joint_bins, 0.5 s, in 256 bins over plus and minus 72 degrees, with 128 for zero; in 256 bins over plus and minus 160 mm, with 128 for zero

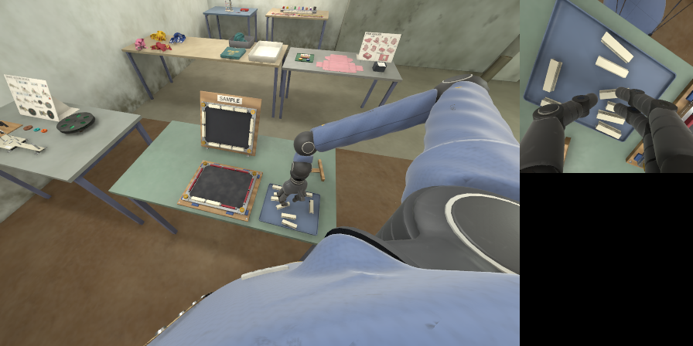R joints 80 65 -115 132 -65 -25 74, 453 -341 88, 1 3 -100, 21 98 3, 28, tips 0 -26 177, 15 24 178, -15 24 178. Torso joints 915. Base. Camera 124 -38 872, 56 -23 -80, -39 -92 0

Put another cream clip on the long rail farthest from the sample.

124 152 125 124 140 128 127 47 128 128 128 128 128 128 128 128 128 128 128 128 128
